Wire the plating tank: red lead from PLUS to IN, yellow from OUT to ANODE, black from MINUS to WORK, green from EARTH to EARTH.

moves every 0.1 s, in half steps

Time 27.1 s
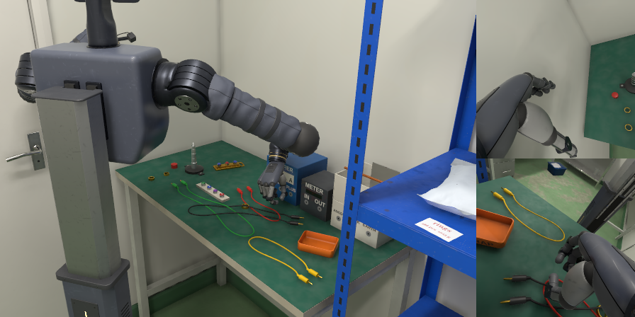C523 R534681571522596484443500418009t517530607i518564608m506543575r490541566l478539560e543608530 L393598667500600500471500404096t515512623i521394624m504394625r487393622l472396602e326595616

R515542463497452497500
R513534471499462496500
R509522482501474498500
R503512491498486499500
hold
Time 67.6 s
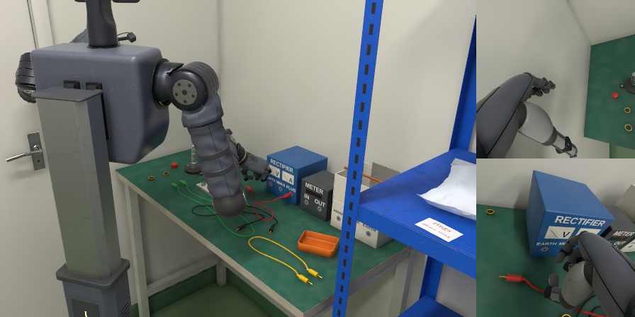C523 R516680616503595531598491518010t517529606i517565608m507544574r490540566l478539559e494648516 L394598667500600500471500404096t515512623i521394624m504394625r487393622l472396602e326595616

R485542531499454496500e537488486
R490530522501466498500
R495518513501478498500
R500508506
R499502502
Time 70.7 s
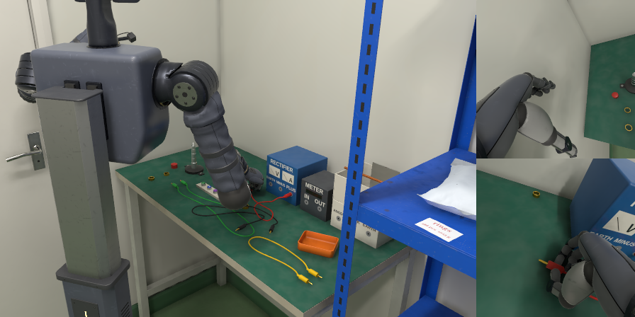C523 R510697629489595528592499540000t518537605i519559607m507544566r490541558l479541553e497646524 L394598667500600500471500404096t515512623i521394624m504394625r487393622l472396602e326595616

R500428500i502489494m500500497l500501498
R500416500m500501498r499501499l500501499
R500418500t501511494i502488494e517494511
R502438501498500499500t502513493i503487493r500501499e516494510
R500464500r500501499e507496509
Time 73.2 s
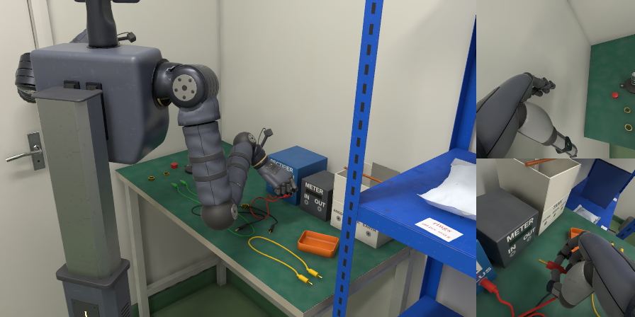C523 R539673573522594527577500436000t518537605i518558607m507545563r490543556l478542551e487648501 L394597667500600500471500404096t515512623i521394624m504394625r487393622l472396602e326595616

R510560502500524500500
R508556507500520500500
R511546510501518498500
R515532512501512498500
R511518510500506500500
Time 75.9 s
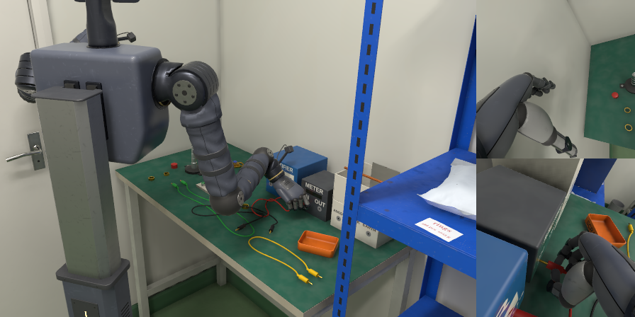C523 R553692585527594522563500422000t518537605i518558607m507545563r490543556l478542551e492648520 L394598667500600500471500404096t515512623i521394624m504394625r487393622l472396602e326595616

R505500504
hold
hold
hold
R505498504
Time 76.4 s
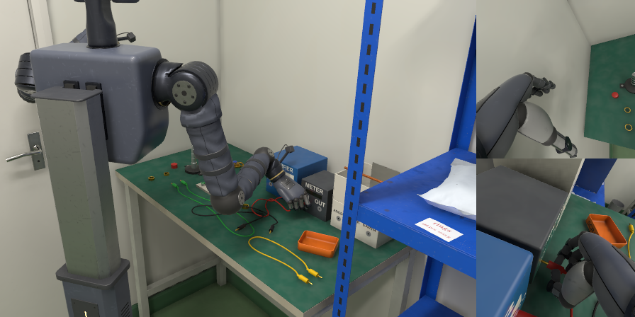C523 R554692585527594522562500422000t518537605i518558607m507545563r490543556l478542551e492648520 L393597667500600500471500404096t515512623i521394624m504394625r487393622l472396602e326595616

R508498507
hold
Rt503512494
hold
hold
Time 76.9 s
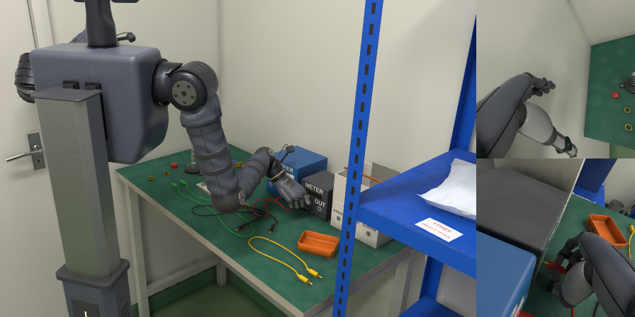C523 R554692585527594522562500422000t517537605i518558607m507545563r490543556l478542551e493648521 L393597667500600500471500404096t515512623i521394624m504394625r487393622l472396602e326595616

R500500500
R495500496
R490500492
R487500489
R490500492
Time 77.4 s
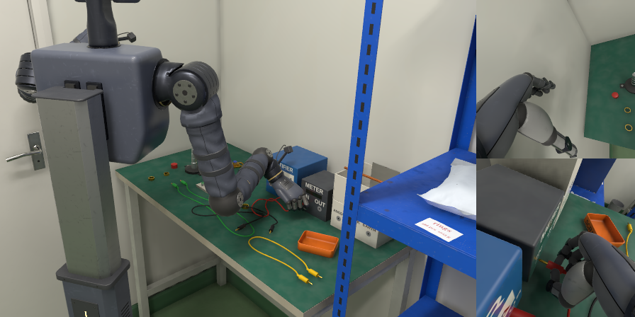C523 R552692584527594522563500422000t519537605i518558607m507545563r490543556l478542551e491648519 L393598667500600500471500404096t515512623i521394624m504394625r487393622l472396602e326595616

hold
hold
hold
hold
hold
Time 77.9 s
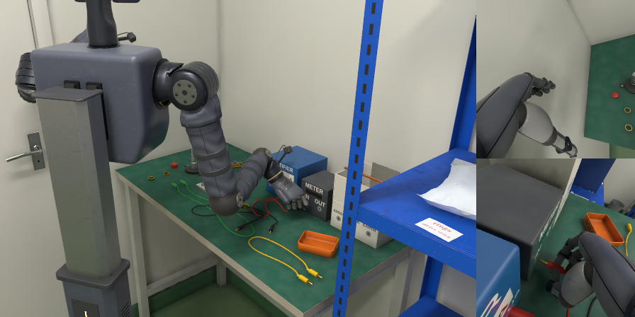C523 R552692584527594522563500422000t519537605i519558607m507545563r490543556l478542551e491648519 L394598667500600500471500404096t515512623i521394624m504394625r487393622l472396602e326595616

hold
R505498504500498500500
R508496507500496500500
R509498505
R507500505
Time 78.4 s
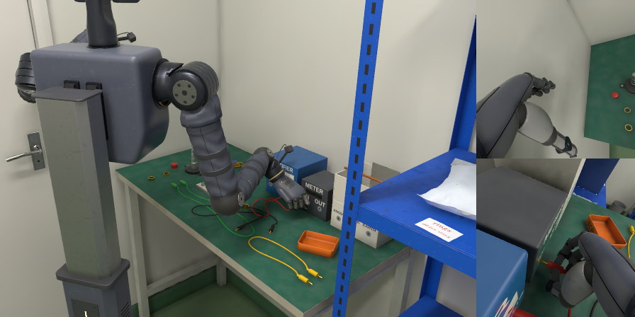C523 R553692585527594522564500423000t519537605i519558607m507545563r490543556l478542551e492648519 L394598667500600500471500404096t515512623i521394624m504394625r487393622l472396602e326595616

R504502501
R503506499
R503508497
R504510495
R503506497
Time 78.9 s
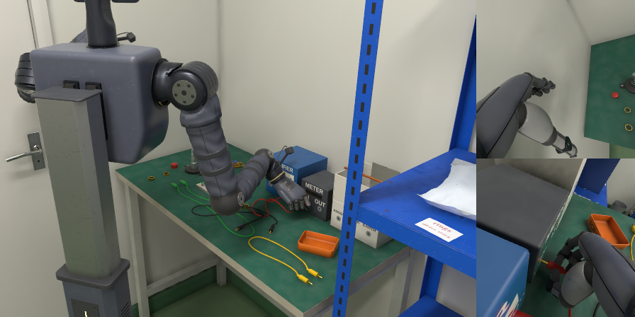C523 R554693584527594523564500423000t518537605i519558606m507545563r490543556l478542551e492648519 L393598667500600500471500404096t515512623i521394624m504394625r487393622l472396602e326595616

R503502499
R505498504
R507498505
R507498505
hold
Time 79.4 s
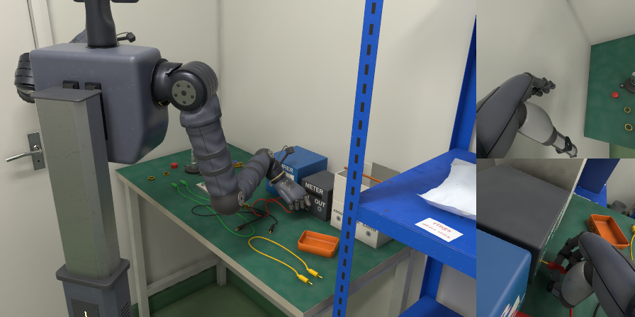C523 R554693585527594522564500423000t517537605i519558606m507545563r490543556l478542551e492648520 L393597667500600500471500404096t515512623i521394624m504394625r487393622l472396602e326595616

hold
R508496507
R507492509
R509490510501502498500
R510492512
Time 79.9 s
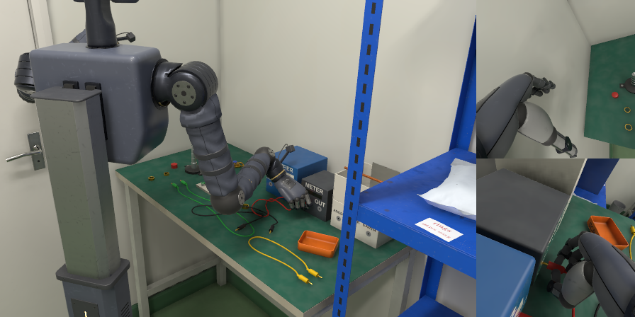C523 R555691585528593522563500422000t517537605i519558607m507545563r490543556l478542551e493648521 L393597667500600500471500404096t515512623i521394624m504394625r487393622l472396602e326595616

hold
R504496506
hold
hold
R505498508500504500500t503515492i503485490
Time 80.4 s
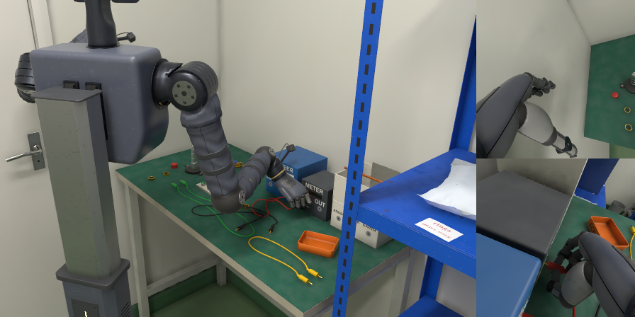C523 R555691586528594522563499422000t517537605i519558607m507545563r490543556l478542551e493648521 L393597667500600500471500404096t515512623i521394624m504394625r487393622l472396602e326595616

R509498510500510500500t503518489i504482487
R515498516503516499500t504519489i504481487
R520498520501522498500t504520488i504480486
R526496522501526498500
R528498523500526500500
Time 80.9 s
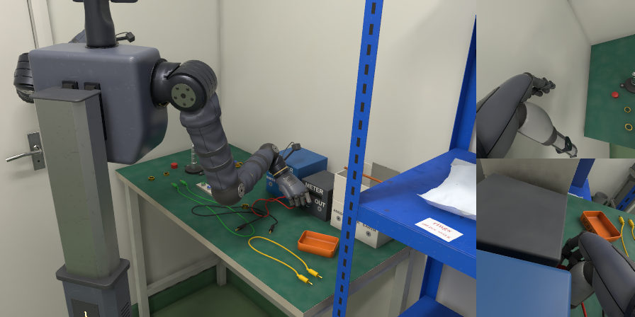C523 R557691588532594516547499412000t513538604i518559607m507545563r490543556l478542551e493646530 L393597667500600500471500404096t515512623i521394624m504394625r487393622l472396602e326595616

R528498523501520498500t506520488i504481488
R526496522501512498500
R525496520503506499500
R524498517
hold
hold
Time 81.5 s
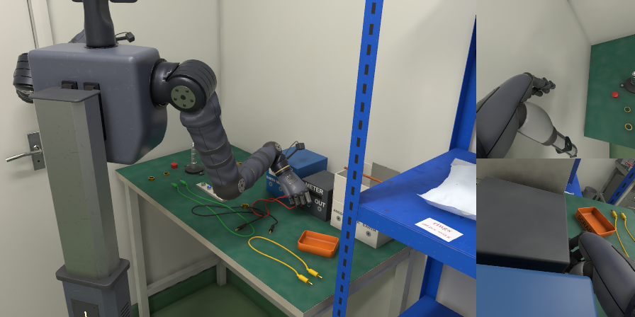C523 R558691588533593513538499408000t509539604i519559607m507545563r490543556l478542551e493645536 L393597667500600500471500404096t515512623i521394624m504394625r487393622l472396602e326595616

R525498520500502500500
R527498520500506500500
hold
hold
hold
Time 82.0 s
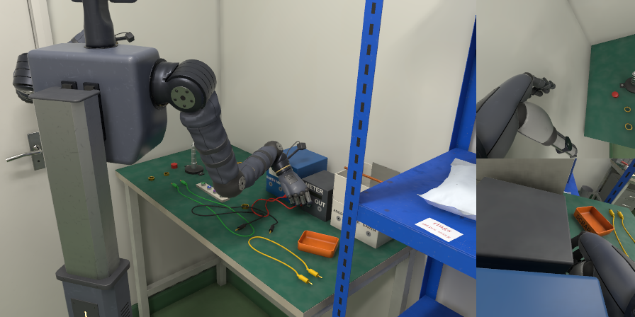C523 R558691589533594511535499406000t509540603i519559607m507545563r490543556l478542551e494644538 L392597666500600500471500404096t515512623i521394624m504394625r487393622l472396602e326595616

R517496512503488499500
R510496508503478499500e508506467
R504498501502474501500
R499498497500472500500
R498498495500470500500
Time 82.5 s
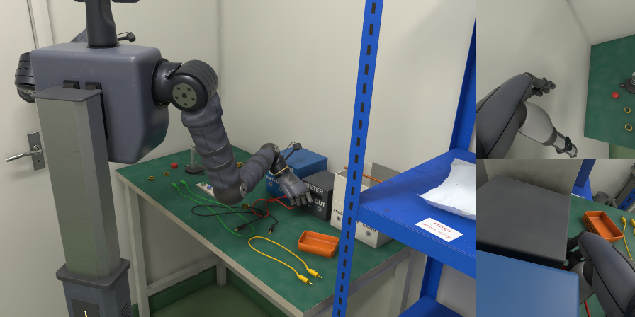C523 R558691588531593518551499414000t512539604i519559607m507545563r490543556l478542551e494646529 L393597667500600500471500404096t515512623i521394624m504394625r487393622l472396602e326595616

R494498494500470500500
R492498493500480500500
hold
R495498496
R498498499 L498500499
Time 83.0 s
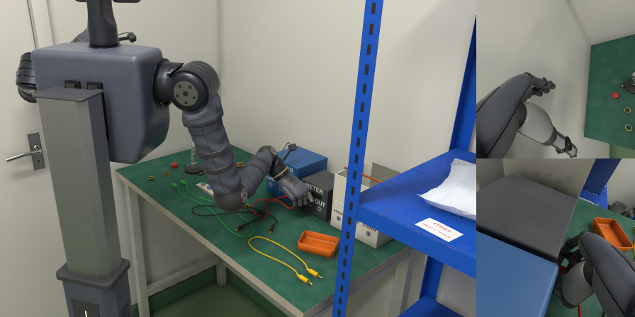C523 R557691588528593522563499422000t515538605i519559608m507545563r490543556l478542551e494647523 L394598667500600500471500404096t515512623i521394624m504394625r487393622l472396602e326595616

Rt504519487i504480486
hold
L499498497
hold
Rt503515491i503484490
Rt501505497i501494497
Rt500499500i500501500
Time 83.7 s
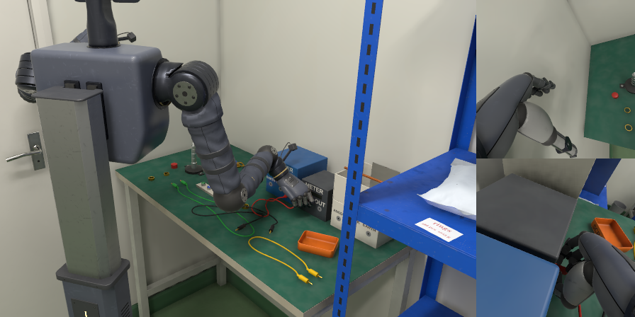C523 R557691588528593522563499422000t514537605i519559608m507545563r490543556l478542551e494647523 L394598667500600500471500404096t515512623i521394624m504394625r487393622l472396602e326595616

Rt500498500i499502500 L498500499
R496500499t500497501i499503500
Rt500497501i500504500
Rt502494500i500505499m500499505r500500503l501498502
Ri500503500m500498507r500499504l500499503
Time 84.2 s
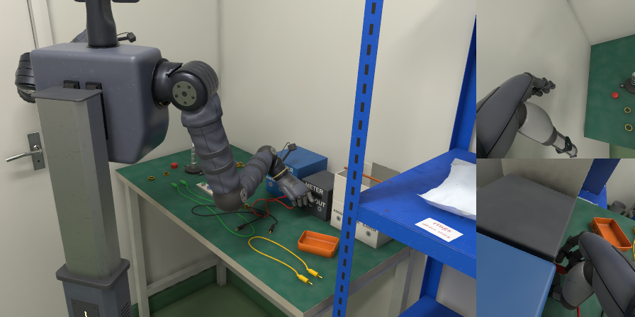C523 R557691588528593522563499422009t515531606i518565607m507544566r490542558l479541552e494647523 L393598667500600500471500404096t515512623i521394624m504394625r487393622l472396602e326595616

Rt502497500m500498507r500498507l501498505
Rm499500506r500499504l500499503
R500498500t501500501r500501503
R499492497m500501503r500500502l500500502
R499482497r500500502
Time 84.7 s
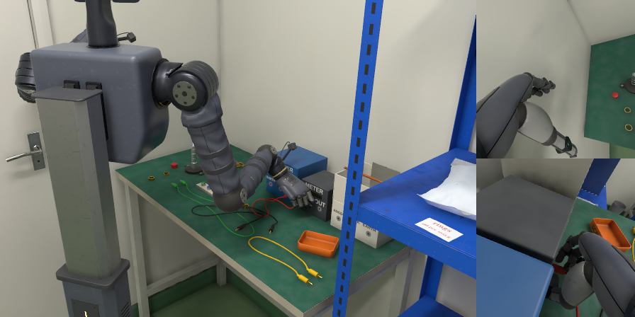C523 R556690587528593522563500422010t517529607i518566608m506543574r490541564l478540557e494647523 L393598667500600500471500404096t515512623i521394624m504394625r487393622l472396602e326595616

R494464494
R487448489r500499501l500500502
R470432477r500499501
R455420465r500499501e494504468
R450416461e497502467
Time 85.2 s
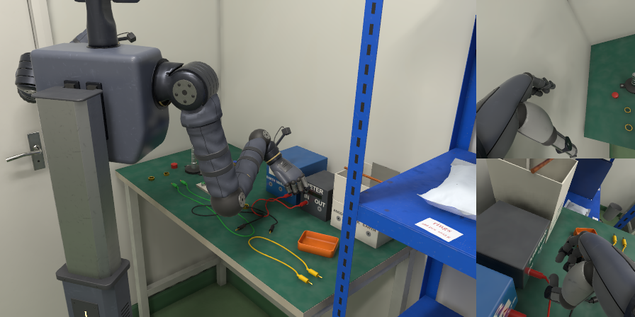C523 R549672581528593523563500422011t517529607i518566608m506544574r490540566l478540559e493648518 L393598667500600500471500404096t515512623i521394624m504394625r487393622l472396602e326595616

R452422462e489504477
R466444471e470506495
R479466482499500502500e461508509
R490484492e473506509
hold
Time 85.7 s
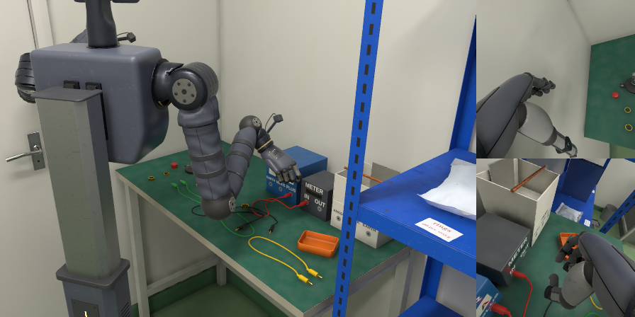C523 R542661576528593523563500423011t517529607i518566608m506544574r490540566l478540559e486649516 L393598667500600500471500404096t515512623i521394624m504394625r487393622l472396602e326595616

R500500500
R500500500
R501500498500502500500i500499500
R500500487500508500500e483502505
R501502473498516499500e465504509
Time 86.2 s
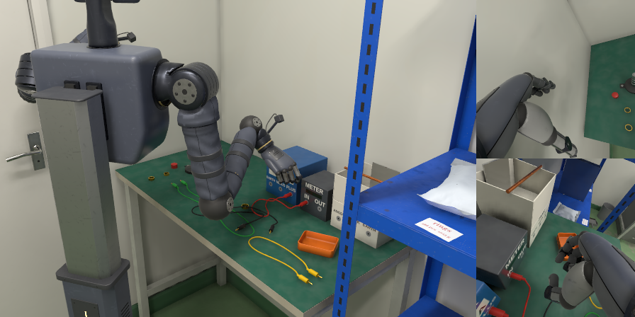C523 R542661574529593521560500420010t517529607i518565608m506544574r490540566l478540559e485650517 L393598667500600500471500404096t515512623i521394624m504394625r487393622l472396602e326595616

R501506449496530499500e445504516
R502508429496544501500e433504527
R503510416496552501500e435500532
R503514414496554501500e445496535
R504516412496554501500e457494538
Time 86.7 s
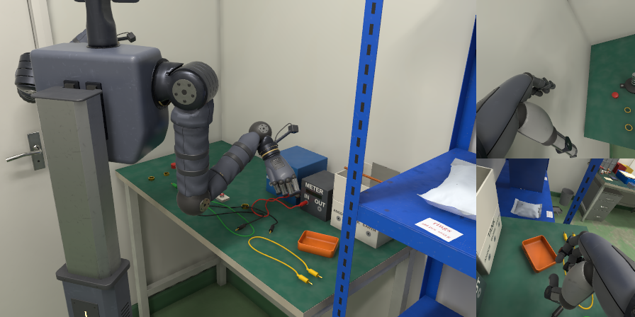C523 R543664552533594504520497402010t517529607i518565608m506544574r490540566l478540559e469650523 L393598667500600500471500404096t515512623i521394624m504394625r487393622l472396602e326595616

R504516412495556502500e471494540
R506518413495556502500e485492541
R508520414495554502500e498492542
R507524415495554502500e509492539
R506532419497556503500e521494537
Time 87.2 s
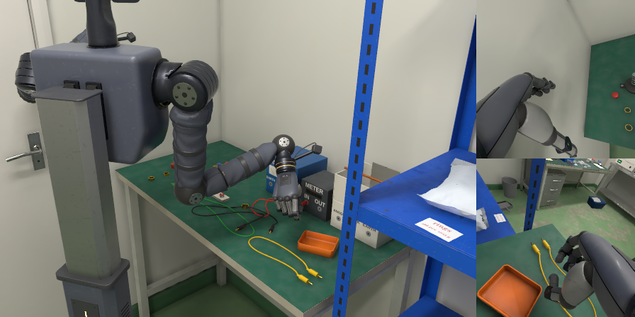C523 R545670528528595484469493405010t517529607i518565608m506544574r490540566l478540559e465648534 L393598667500600500471500404096t515512623i521394624m504394625r487393622l472396602e326595616

R506542425497556503500e531494532
R507550432497554503500e542494526
R507554439499552504500e549496518
R504556446499548504500e550496509
R503544461499534502500
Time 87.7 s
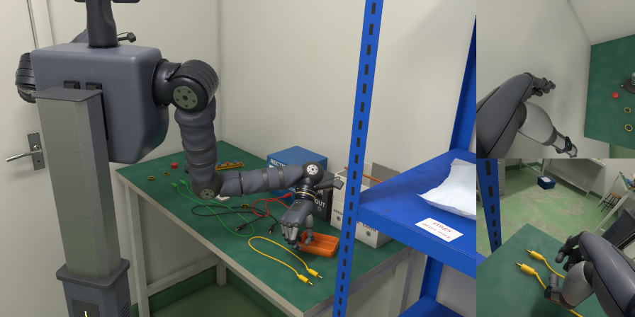C523 R546684510513595472428490431010t517529607i518565608m506544574r490540566l478540559e477646540 L393598667500600500471500404096t515512623i521394624m504394625r487393622l472396602e326595616

R502528475499522502500
R500512487
hold
hold
hold
